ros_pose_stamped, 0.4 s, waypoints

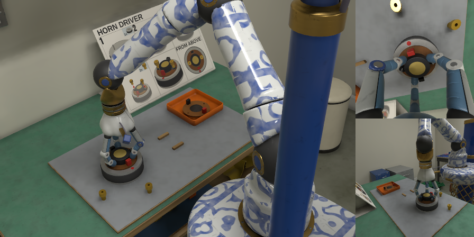R 511 90 70, 0 0 -100, 74 67 0, 51, tips 0 -28 146, 32 18 147, -32 18 146. Base. Camera -289 537 834, 63 -51 -59, -66 -75 -5
pose: {position: {x: 0.5109, y: 0.0898, z: 0.0704}, orientation: {x: -0.407, y: -0.913, z: 0.000, w: 0.002}}
gripper: {position: 0.0512}
thumb: {thumb_x: 0.0000, thumb_y: -0.0275, thumb_z: 0.1460}
index: {index_x: 0.0317, index_y: 0.0178, index_z: 0.1466}
middle: {middle_x: -0.0320, middle_y: 0.0185, middle_z: 0.1462}
base: {forward: 0.0000, left: 0.0000, turn_left: 0.000}

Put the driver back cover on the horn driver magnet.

pose: {position: {x: 0.5110, y: 0.0898, z: 0.0764}, orientation: {x: -0.403, y: -0.915, z: 0.004, w: 0.000}}
gripper: {position: 0.0565}
thumb: {thumb_x: 0.0000, thumb_y: -0.0300, thumb_z: 0.1462}
index: {index_x: 0.0346, index_y: 0.0195, index_z: 0.1468}
middle: {middle_x: -0.0335, middle_y: 0.0197, middle_z: 0.1464}
base: {forward: 0.0005, left: -0.0003, turn_left: 0.001}
